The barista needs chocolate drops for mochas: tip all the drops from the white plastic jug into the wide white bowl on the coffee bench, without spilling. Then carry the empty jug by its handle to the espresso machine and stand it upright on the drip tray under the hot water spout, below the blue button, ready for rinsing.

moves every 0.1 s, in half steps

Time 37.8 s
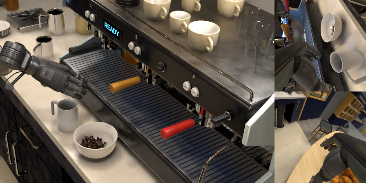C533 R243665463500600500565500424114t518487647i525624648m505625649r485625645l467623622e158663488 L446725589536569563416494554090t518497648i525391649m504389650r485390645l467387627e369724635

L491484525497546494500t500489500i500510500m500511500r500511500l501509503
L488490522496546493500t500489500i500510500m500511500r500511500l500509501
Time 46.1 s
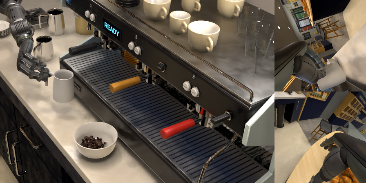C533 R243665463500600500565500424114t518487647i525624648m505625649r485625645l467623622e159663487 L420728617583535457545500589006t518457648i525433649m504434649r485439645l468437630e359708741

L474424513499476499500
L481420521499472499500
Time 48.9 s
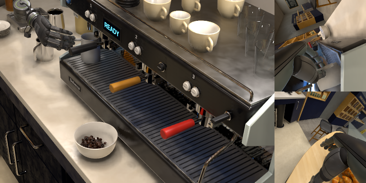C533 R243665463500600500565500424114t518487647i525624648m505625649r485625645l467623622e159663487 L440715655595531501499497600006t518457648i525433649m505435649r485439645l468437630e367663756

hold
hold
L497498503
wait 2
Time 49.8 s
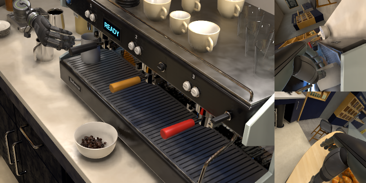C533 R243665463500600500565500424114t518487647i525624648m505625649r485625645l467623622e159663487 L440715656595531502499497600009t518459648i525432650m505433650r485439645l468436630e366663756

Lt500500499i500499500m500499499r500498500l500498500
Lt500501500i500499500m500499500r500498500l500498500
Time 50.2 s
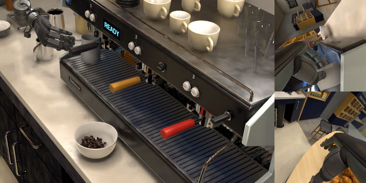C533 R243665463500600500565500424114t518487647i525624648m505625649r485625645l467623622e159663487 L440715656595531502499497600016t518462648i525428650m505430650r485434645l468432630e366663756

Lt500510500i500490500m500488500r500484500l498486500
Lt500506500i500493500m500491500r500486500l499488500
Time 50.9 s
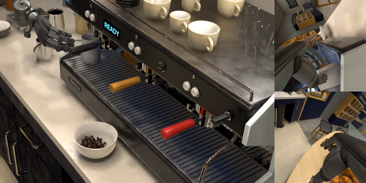C533 R243665463500600500565500424114t518487647i525624648m505625649r485625645l467623622e159663487 L440715656595531502499497600033t518470648i525420649m505419649r485419645l467417630e366663756

L470496509
L449492509
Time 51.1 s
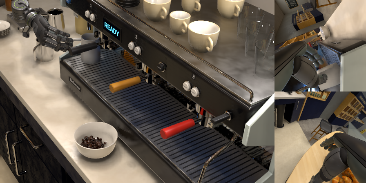C533 R243665463500600500565500424114t518487647i525624648m505625649r485625645l467623622e159663487 L438715656595531501499497600033t518470648i525420649m505419649r485419645l467417630e366662757

L428490507
L419486501
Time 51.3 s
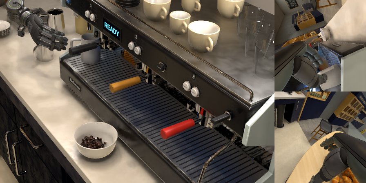C533 R243665463500600500565500424114t518487647i525624648m505625649r485625645l467623622e159663487 L431714656595531501499498600033t518470648i525420649m505419649r485419645l467417630e365660758

L424486494500498500500
L444486492
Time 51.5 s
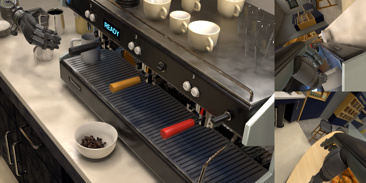C533 R243665463500600500565500424114t518487647i525624648m505625649r485625645l467623622e159663487 L425713656595531502499498600033t518470648i525420649m505419649r485419645l467417630e364660759

hold
L487496498
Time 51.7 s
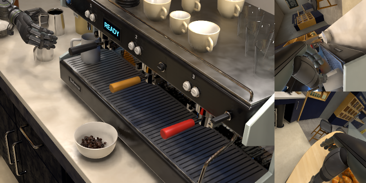C533 R243665463500600500565500424114t518487647i525624648m505625649r485625645l467623622e159663487 L423712655595531502499497600033t518470648i525420649m505419649r485419645l467417630e363662759

hold
hold
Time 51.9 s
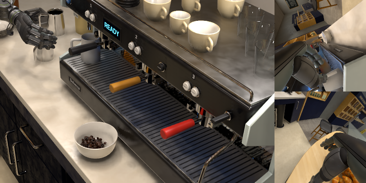C533 R243665463500600500565500424114t518487647i525624648m505625649r485625645l467623622e159663487 L423712655595531502499497600033t518470648i525420649m505419649r485419645l467417630e363663759

hold
hold
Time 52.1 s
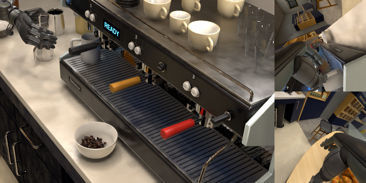C533 R243665463500600500565500424114t518487647i525624648m505625649r485625645l467623622e159663487 L423712655595531502499497600033t518470648i525420649m505419649r485419645l467417630e363663759

hold
hold
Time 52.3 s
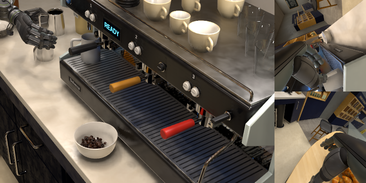C533 R243665463500600500565500424114t518487647i525624648m505625649r485625645l467623622e159663487 L423712655595531502499497600033t518470648i525420649m505419649r485419645l467417630e363663759

hold
hold
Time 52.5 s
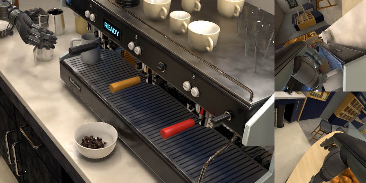C533 R243665463500600500565500424114t518487647i525624648m505625649r485625645l467623622e159663487 L423712655595531502499497600033t518470648i525420649m505419649r485419645l467417630e363663759

hold
hold
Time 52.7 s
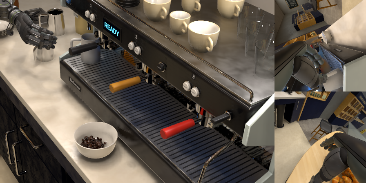C533 R243665463500600500565500424114t518487647i525624648m505625649r485625645l467623622e159663487 L423712655595531502499497600033t518470648i525420649m505419649r485419645l467417630e363663759

done
